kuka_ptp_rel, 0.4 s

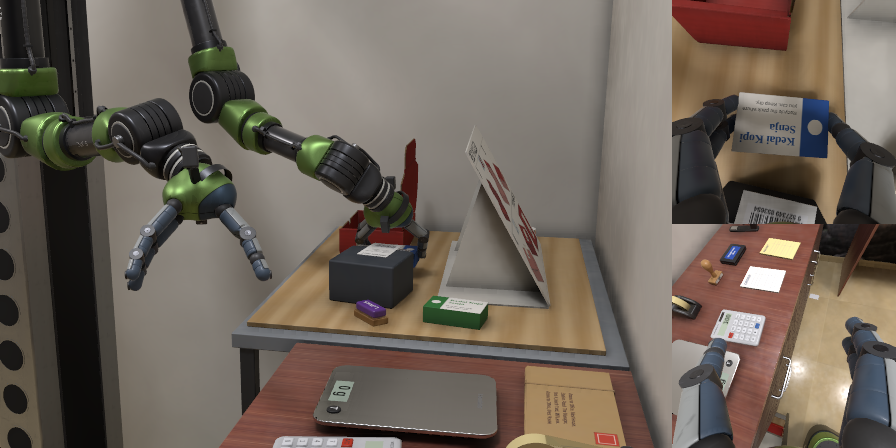R joints 22 -7 106 13 -40 104, 541 -459 197, 38 -66 -65, -87 -50 0, 126, tips 0 -75 146, 12 74 147, -12 74 147. L joints -20 13 66 -53 -62 -145, 553 207 56, -8 58 -81, 99 16 1, 89, tips 0 52 145, 12 -54 147, -12 -54 147. Torso joints 818. Base. Camera 1043 -1223 468, -38 89 -23, 92 39 0

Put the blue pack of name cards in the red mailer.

R: PTP_REL {A1 -0.03, A2 0.06, A3 -0.09, A4 -0.04, A5 0.01, A6 0.04}
L: PTP_REL {A1 2.57, A2 -3.09, A3 9.58, A4 4.80, A5 -13.58, A6 16.21}
L: GRIP(74.0)
L: SET_thumb({thumb_x 0.0, thumb_y -2.9, thumb_z -1.0})
L: SET_index({index_x 0.0, index_y 2.6, index_z -0.8})
L: SET_middle({middle_x 0.0, middle_y 1.3, middle_z -0.4})
